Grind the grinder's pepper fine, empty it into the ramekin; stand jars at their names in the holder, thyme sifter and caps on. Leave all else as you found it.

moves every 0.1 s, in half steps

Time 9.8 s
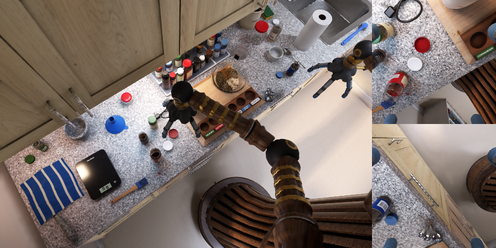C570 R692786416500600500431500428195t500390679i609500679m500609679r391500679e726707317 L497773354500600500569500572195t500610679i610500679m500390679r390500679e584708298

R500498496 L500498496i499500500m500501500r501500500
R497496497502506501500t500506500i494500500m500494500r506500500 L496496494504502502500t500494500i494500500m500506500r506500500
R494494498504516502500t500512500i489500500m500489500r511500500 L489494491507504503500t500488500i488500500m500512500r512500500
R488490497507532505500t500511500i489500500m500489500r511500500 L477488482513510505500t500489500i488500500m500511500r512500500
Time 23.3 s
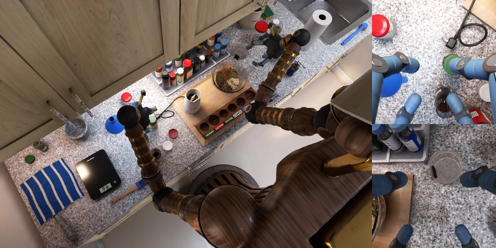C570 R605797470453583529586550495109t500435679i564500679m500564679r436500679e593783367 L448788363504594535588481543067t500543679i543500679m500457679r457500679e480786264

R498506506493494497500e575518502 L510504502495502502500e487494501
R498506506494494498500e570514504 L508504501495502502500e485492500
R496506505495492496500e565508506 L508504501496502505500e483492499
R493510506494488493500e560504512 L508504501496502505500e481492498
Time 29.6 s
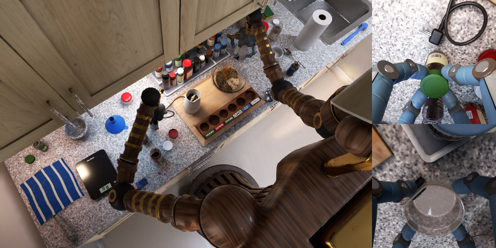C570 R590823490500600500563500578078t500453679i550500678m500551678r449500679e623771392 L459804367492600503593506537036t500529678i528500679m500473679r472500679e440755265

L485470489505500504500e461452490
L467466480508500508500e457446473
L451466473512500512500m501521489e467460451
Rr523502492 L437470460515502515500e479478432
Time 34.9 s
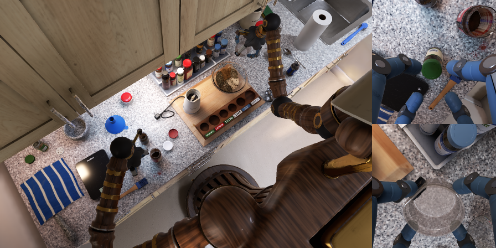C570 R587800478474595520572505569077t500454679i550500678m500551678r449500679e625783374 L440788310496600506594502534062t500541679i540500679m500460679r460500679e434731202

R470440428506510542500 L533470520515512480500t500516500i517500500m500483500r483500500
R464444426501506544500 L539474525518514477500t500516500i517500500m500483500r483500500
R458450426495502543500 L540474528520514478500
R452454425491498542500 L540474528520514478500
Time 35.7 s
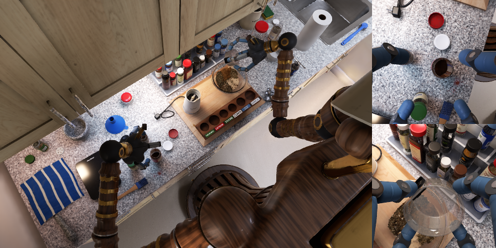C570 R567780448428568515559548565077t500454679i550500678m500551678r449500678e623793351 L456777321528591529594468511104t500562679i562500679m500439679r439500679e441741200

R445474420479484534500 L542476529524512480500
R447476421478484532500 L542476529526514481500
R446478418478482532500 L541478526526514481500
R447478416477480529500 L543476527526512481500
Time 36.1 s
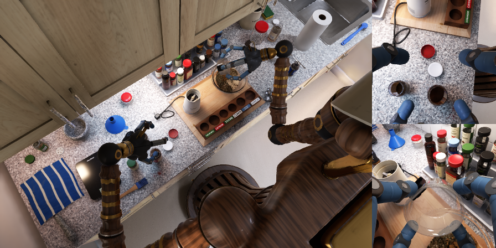C570 R553773428412548495536571560078t500454678i550501678m500551679r449500678e622795343 L466771329547578542587452492104t500562679i562500679m500439679r439500679e447750202

R449478415478478526500 L542476529525512482500
R449478415479476524500 L542476529525512482500e526538515
R452478414480476522500 L542478529526510481500
R454476413481478518500 L542478529526510481500
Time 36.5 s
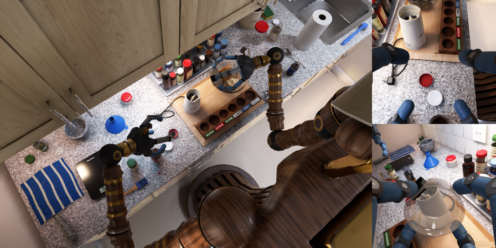C570 R543769411408532477516583553078t500454678i550501678m500551679r449500678e621796336 L474766335559564550580445477104t500562679i562500679m500439679r439500679e454759205

R458474415482478516500 L545476528527510483500
R458470415481476514500 L545476528529508484500
R460468416482478512500 L542478529529508482500
R457466417483478510500 L542478529528508481500
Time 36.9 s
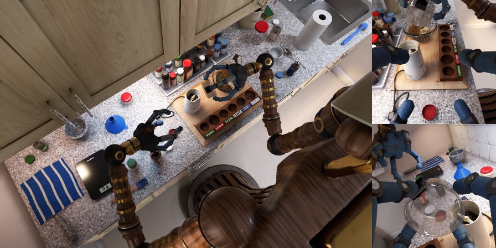C570 R532761389411517457497591541078t500454678i550501678m500551679r449500678e620797331 L485760342571541557569441457104t500562679i562500679m500439679r439500679e464770210

R456466420482480507500 L544478530527506483500
R454464424482482507500m499477493r523503492 L544478530529506484500
R459464433482484507500 L544476530529506484500
R463468443482488506500 L544478530529504484500
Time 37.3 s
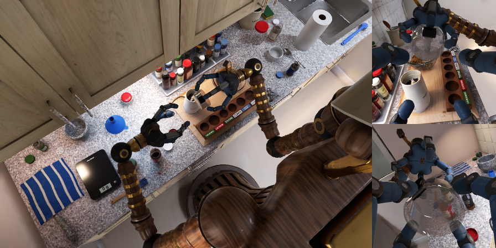C570 R521753372418506443488595528078t500454678i550501678m500551679r449501678e619797328 L494754349578519560559444442104t500562679i562500679m500439679r439500679e475780217

R475478461487492505500 L541480526526502485500
R485486474492496503500 L536482522521502487500
R496492490 L524488515515502491500
R502496496499500502500 L516492509509502495500
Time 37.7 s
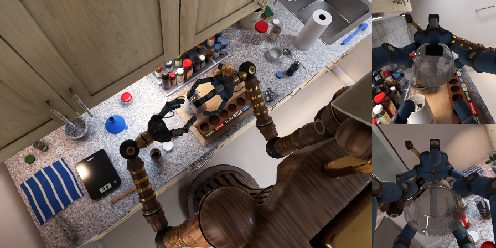C570 R517750366420501440485597521078t500454678i550501678m500551679r449501678e618797327 L501750354580502560552449432104t500562679i562500679m500439679r439500679e486787224

L509494504505500498500
R503500499
hold
hold
hold
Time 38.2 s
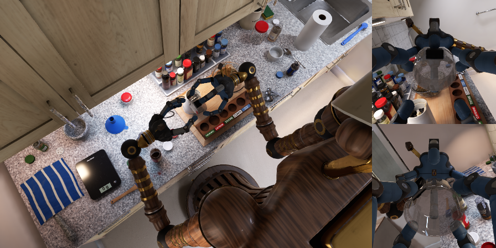C570 R517750366420500440485597520078t500454678i550501678m500551679r449501678e618797327 L501750355580500560552450431104t500562679i562500679m500439679r439500679e487788225

hold
R504500502
L505500498
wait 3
L504500502
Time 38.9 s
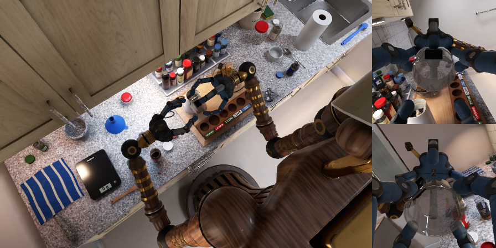C570 R517750366420500440485597520078t500454678i550501678m500551679r449501678e618797327 L502750355580500560552450431104t500562679i562500679m500439679r439500679e487788224

L507500503
L513498505
L518498510
L522498514
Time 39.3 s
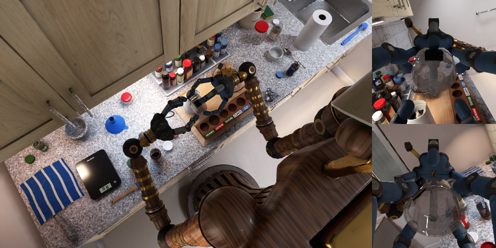C570 R517750366420500440485597520078t500454678i550501678m500551679r449501678e618797327 L504750356580500560552450431104t500562679i562500679m500439679r439500679e487788225

L524498515
L524500515
L524500515
L522498514
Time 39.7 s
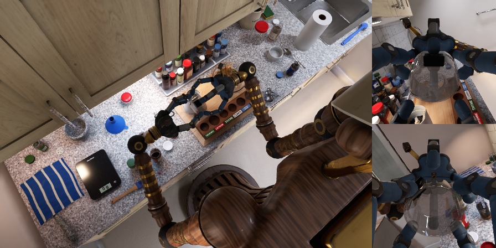C570 R517750366420500440485597520078t500454678i550501678m500551679r449501678e618797327 L508750360580500560552450431104t500562679i562500679m500439679r439500679e489789228

L519498510
L515500506
L509500504
hold
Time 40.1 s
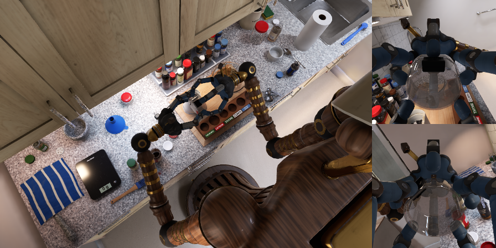C570 R517750366420500440485597520078t500454678i550501678m500551679r449501678e618797327 L511750362580500560552450431104t500562679i562500679m500439679r439500679e489789229

hold
Lt500497500i497500500m500503500r503500500
Lt500495500i495500500m500505500r505500500
Lt500495500r505500500
Lt500495500i495500500m500505500r505500500
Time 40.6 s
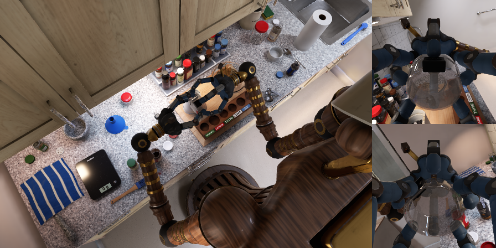C570 R517750366420500440485597520078t500454678i550501678m500551679r449501678e618797327 L511750362580500560552450431097t500558679i559500679m500442679r442500679e489789229

Lt500495500i495500500m500505500r505500500
Lt500495500i495500500m500505500r505500500
Lt500495500i495500500m500505500r505500500
Lt500495500i495500500m500505500r505500500
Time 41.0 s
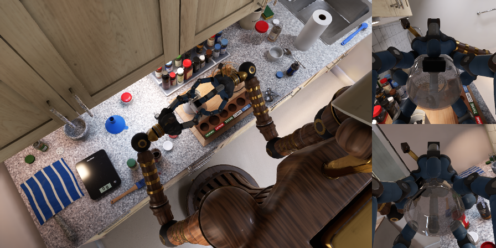C570 R517750366420500440485597520078t500454678i550501678m500551679r449501678e618797327 L511750362580500560552450431085t500552679i553500679m500447679r447500679e489789229

Lt500495500i495500500m500505500r505500500
Lt500495500i495500500m501500500r501500500
Lt500500499i495500500m500499500
Lt500496499i495500499m500506499r506500499
Lt500491497i488500496m500515496r515500496
Lt500485495i481500493m500522493r523500492
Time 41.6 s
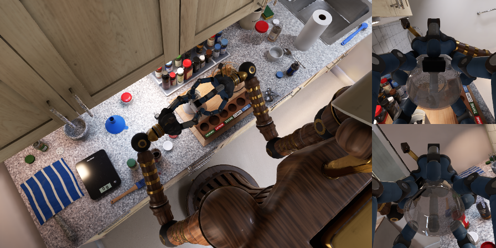C570 R517750366420500440485597520078t500454678i550501678m500551679r449501678e618797327 L511750362580500560552450431076t500547678i547500679m500451679r451500679e489789229

Lt500485495i479500492m500523492r523500492
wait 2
Rt500506498i489500497m499488497r512502497 Lm500522493
Rt500501500i499500500m500499500r501500500
Rt500499500i501500500m500501500r499500500
Rt500499500i501500500m500501500r499500500
Rt500498500i502500500m500501500r498500500
Rt500497500i502500500m500502500r498500500
Rt500490500i508500500m500509500r492500500
Rt500488500i509500500m500510500r491500500
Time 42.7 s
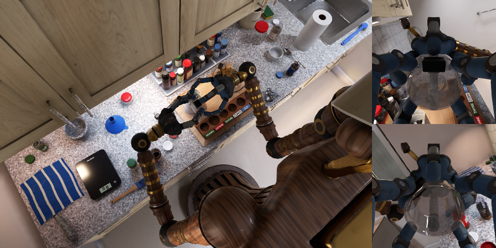C570 R517750367420500440485597520089t500447679i555501679m500556679r444501679e618797327 L511750362580500560552450431076t500547678i547500678m500451679r451500679e489789229

Ri507500500m500506500r494500500
Rm500501500
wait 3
Ri500499500 Li480499493m499522493
hold
hold
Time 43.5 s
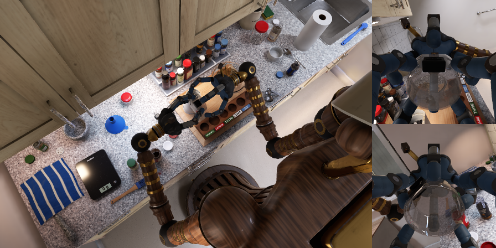C570 R517750366420500440485597520103t500438679i562500679m500562679r438501679e618797327 L511750362580500560552450431076t500547678i547500678m500451679r451500679e489789229

R507500503
R514500508
R522498514
R531498520
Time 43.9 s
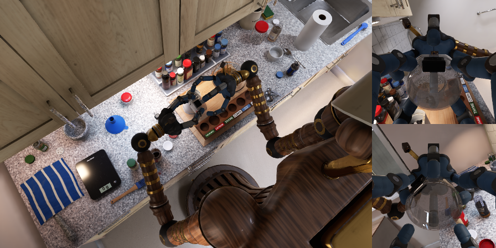C570 R521750369420500440485597521103t500438679i562500679m500562679r438501679e618797328 L511750362580500560552450431076t500547678i547500678m500451679r451500679e489789229

R536498524
R536498524
R529500519
R521500511
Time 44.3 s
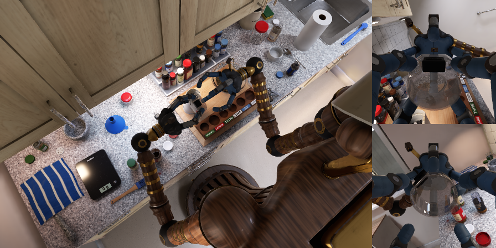C570 R527750374420500440485597520103t500438679i562500679m500562679r438501679e619797330 L511750362580500560552450431076t500547678i547500678m500451679r451500679e489789229

R511498505
R504498500
hold
hold
R503498499
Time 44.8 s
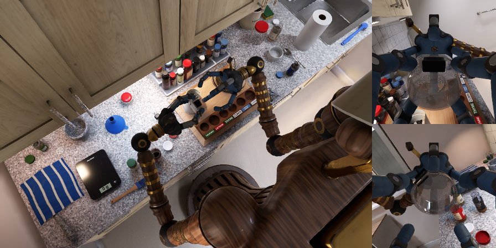C570 R528750374420500440485597520103t500438679i562500679m500562679r438501679e619797330 L511750362580500560552450431076t500547678i547500678m500451679r451500679e489789229

R505500504500502500500t500496500i504500500m500504500r496499500 L503500499499500502500
R510504513504506502500 L502500501499500506500
R519510528505512504500 L502502505502500512500
R530516543508516506500 L502504510502500520500
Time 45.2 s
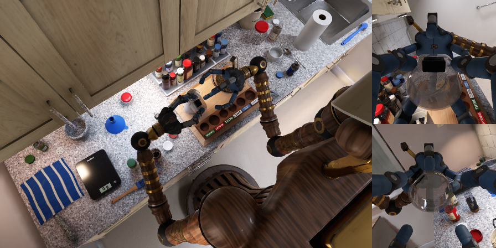C570 R529751378417500444484596523110t500435679i565500679m500565679r435500679e619797329 L511751363580503560554452431076t500547678i547500678m500451679r451500679e487789230

R540522558512518503500r499500500 L503506514503500528500
R549528569513516501500 L504506517504500532500e444478513
R554532573512514498500 L503508519503502534500
R556534572512512497500 L501508518503502534500
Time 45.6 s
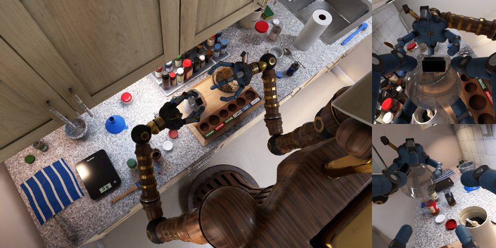C570 R541758395411504456487593534111t500435679i565500679m500565679r435500679e621797331 L511753367577523559563469429076t500547678i547500678m500451679r451500679e476784233

R558534573514510493500 L501508518503502534500
R559534571515508491500 L502508516503504534500
R561532572515508489500 L504508517503506534500
R561534572514508487500 L503508519501506533500
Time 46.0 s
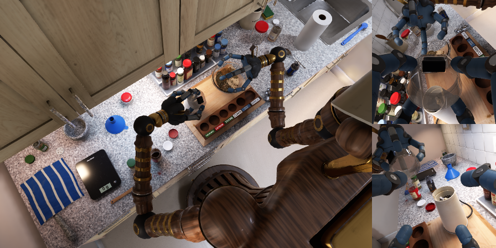C570 R553766411408514462495589545111t500435679i565500679m500565679r434500679e622796340 L511756371571541557566488426076t500547678i547500678m500451679r451500679e463777238

R562534570514508487500e518490549 L501508518501506533500
R562532570515508485500 L501508518501508533500
R561530565516508483500 L502508516500510530500i480501493m499522493r522499492
R552526557516508483500e528488540 L503506514499508528500
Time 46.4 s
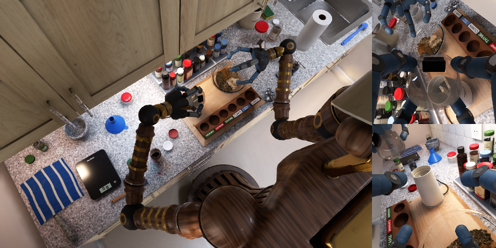C570 R566774426409528470507584554111t500435679i565500679m500565679r434500679e625793350 L511759376563557552562503422076t500547678i547500678m500451679r451500679e451768247

R548524551513508484500e538488534 L502506512501508524500
R553524553514508482500e541486537 L501506513500510526500
R559526560516508478500e539482541 L502508516498512530500
R564528564517508475500e539480541 L503508519497512532500
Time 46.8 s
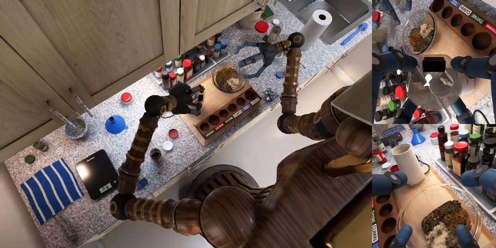C570 R578781440412543478522576562111t500435679i565500679m500565679r434500679e634790357 L511761379554570547553515417076t500547678i547500678m500451679r451500679e442758256

R564528564519510471500e545480537 L503510519497514532500
R564526564520510469500e556478532 L501510518496516531500
R567526561520510469500e565474530 L501508518496516531500
R568524559520508467500e573470527 L501508518496516531500
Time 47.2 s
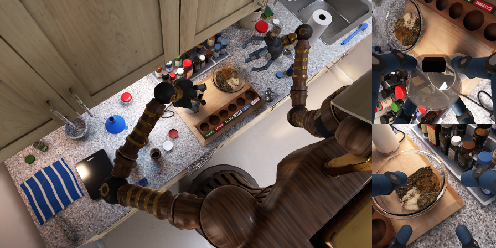C570 R593788455423564491541559569111t500435679i565500679m500565679r434500679e646786364 L511764384541583539539523411076t500547678i547500678m500451679r451500679e435746270

R569524558520508463500e579466525 L504510517495516528500
R570526556518508462500e576464526 L502508516495518528500
R569526551516506461500e556466526 L499508517492518529500
R570526549515502459500e538468529 L501508518490518528500
